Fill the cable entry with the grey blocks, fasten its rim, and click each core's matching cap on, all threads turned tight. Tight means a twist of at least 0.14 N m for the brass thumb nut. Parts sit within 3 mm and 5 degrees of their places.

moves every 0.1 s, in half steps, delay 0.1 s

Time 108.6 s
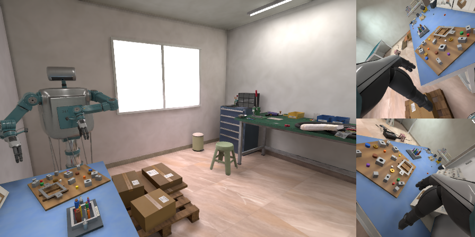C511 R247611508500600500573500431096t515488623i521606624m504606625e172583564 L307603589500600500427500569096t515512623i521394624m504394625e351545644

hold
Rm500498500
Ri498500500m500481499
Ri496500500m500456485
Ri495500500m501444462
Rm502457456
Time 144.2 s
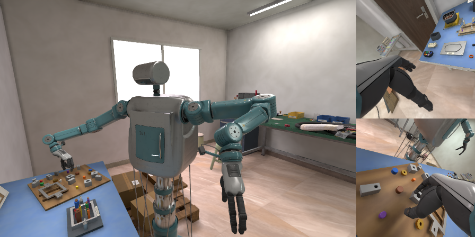C511 R313638519500600500594500465032t515515625i515579625m506544575e351571549 L532593360500600500501500600096t515512623i521394624m504394625e587528432

R540498453499502498500
R523500472e503500507
hold
R500500500
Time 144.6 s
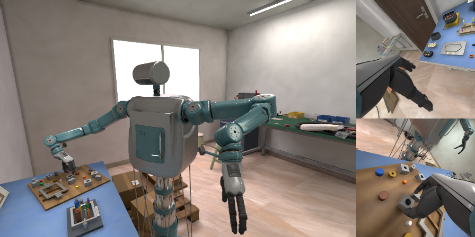C511 R321638510500600500593500464032t515515625i515579625m506544575e353573552 L532593360500600500501500600096t515512623i521394624m504394625e587528432

hold
hold
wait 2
R500514500
R501530502
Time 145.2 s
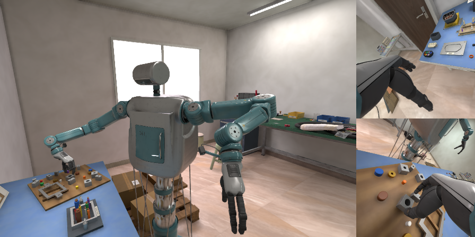C511 R321638510500600500593500464032t515515625i515579625m506544575e353573552 L532593360500600500501500600096t515512623i521394624m504394625e587528432

R500536500500498500500
R498532501
R500518500
R500506500
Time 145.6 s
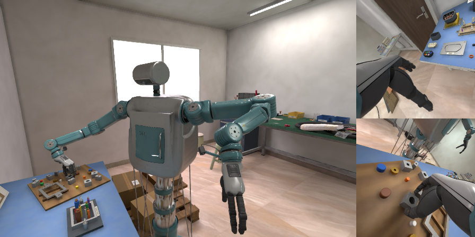C511 R321644510500600500593500464032t515515625i515579625m506544575e354576549 L532593360500600500501500600096t515512623i521394624m504394625e587528432

hold
hold
Rt500505500i500495500
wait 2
Rt500504500i500496500
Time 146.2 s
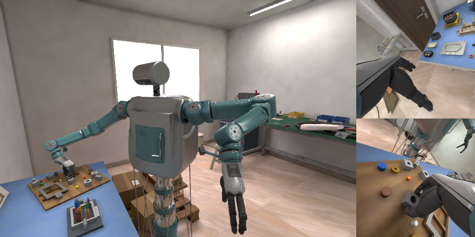C511 R321645510500600500593500464027t515518625i515576625m506544575e354576549 L532593360500600500501500600096t515512623i521394624m504394625e587528432

Rt500504500i500496500
Rt500504500i500496500
Rt500505500i500496500
Rt500503499i500498500m500500499
Rt500508498i500493499m500500497
Rt500513497i501487497
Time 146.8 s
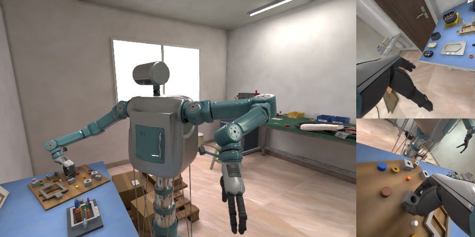C511 R321645510500600500593500464021t515522625i515572625m506544574e354576549 L532593360500600500501500600096t515512623i521394624m504394625e587528432

Rt501513497i502486497m500500497
Rt501514497i502485497m500500497
Rm500500497
Rm500500497
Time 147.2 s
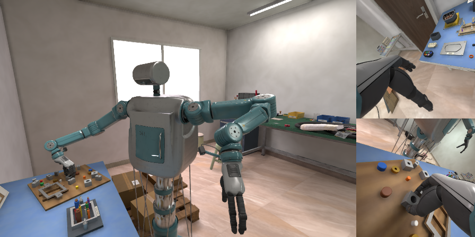C511 R321645510500600500593500464019t515523624i516571625m506544570e354576549 L532593360500600500501500600096t515512623i521394624m504394625e587528432

R500498500m500500497
R500494500
R500474500t501515497m500500497
R500448500
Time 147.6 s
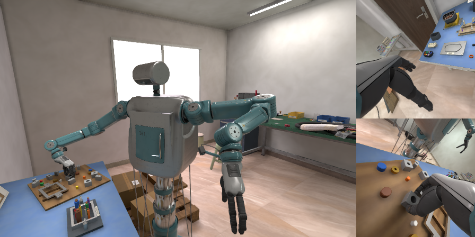C511 R321644510500600500593500464019t515523624i516571625m506544567e354576549 L532593360500600500501500600096t515512623i521394624m504394625e587528432

R515432477500494500500m500500497
R542432441500484500500
R566446409500474500500
R578466389499464498500m500501499e489514449
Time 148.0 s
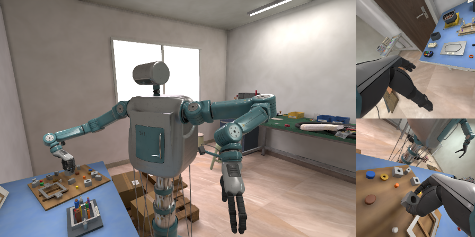C511 R327631502499600500596501472019t515523624i516571626m506544564e353572553 L532593360500600500501500600096t515512623i521394624m504394625e587528432

R583480381499458498500e482514425
R583484381499454498500e482510408
R585484380499452498500e485506394
R585484380499450498500e487492383
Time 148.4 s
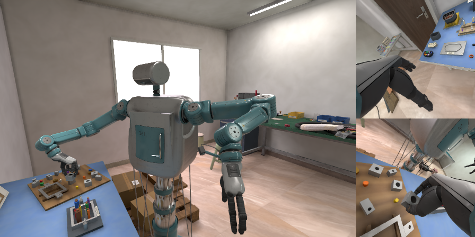C511 R345626477500600501600500503019t515523624i516571626m506545563e350575538 L532593360500600500501500600096t515512623i521394624m504394625e587528432

R586486382500452500500e497486373
R583484381498454501500e509482366
R582484383497458499500e521478364
R581486386499464498500e535474367
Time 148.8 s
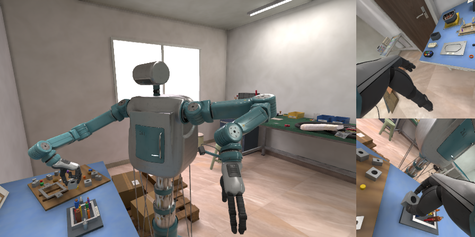C511 R363623451500600501592500538019t515523624i516571626m506545563e349572511 L532593360500600500501500600096t515512623i521394624m504394625e587528432

R565500407500472500500e543484389
R542520441498482501500e538498430
R520526473498492501500
R505516492
